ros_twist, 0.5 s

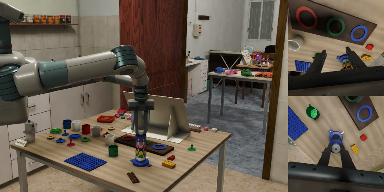R 660 -102 178, 0 0 -100, 97 -26 0, 31. L 728 77 127, -19 -28 -94, 82 -57 0, 71. Base. Camera 81 -1469 710, 39 89 -23, 92 -40 1

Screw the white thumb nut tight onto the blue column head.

right_twist: {linear: {x: 0.000, y: 0.000, z: 0.002}, angular: {x: 0.00, y: 0.00, z: 0.80}}
right_gripper: {position: 0.044}
left_twist: {linear: {x: 0.000, y: 0.000, z: 0.000}, angular: {x: 0.00, y: 0.00, z: 0.00}}
left_gripper: {position: 0.071}
cmd_vel: {linear: {x: 0.000, y: 0.000}, angular: {z: 0.000}}
